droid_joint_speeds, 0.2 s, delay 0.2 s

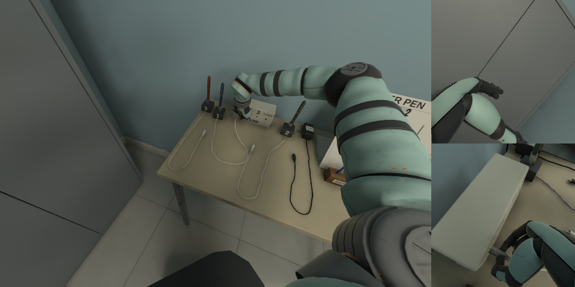R joints 99 65 -107 77 -112 75 -16, 635 -385 859, 65 8 -75, -60 -55 -58, 1, tips 14 29 90, 16 47 92, 5 39 51. L joints 41 118 22 135 -141 82 -40, 435 257 1338, 86 -50 -7, -51 -86 -4, 81, tips 13 10 103, 18 -89 104, 3 -89 105. Torso joints 191. Base. Head -24 39. Camera 169 -35 1307, 57 -31 -76, -40 -91 8

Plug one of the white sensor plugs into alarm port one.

[0.03, 0.04, -0.01, 0.08, -0.02, 0.02, 0.03, 0.97, 0.001, -0.022, 0.009, 0.000, 0.020, 0.010, 0.000, 0.005, -0.006, 0.00, 0.00, 0.00, 0.00, 0.00, 0.00, 0.00, 0.00, 0.000, 0.000, 0.000, 0.000, 0.000, 0.000, 0.000, 0.000, 0.000, 0.000, 0.000, 0.000, 0.00, 0.00, 0.00]
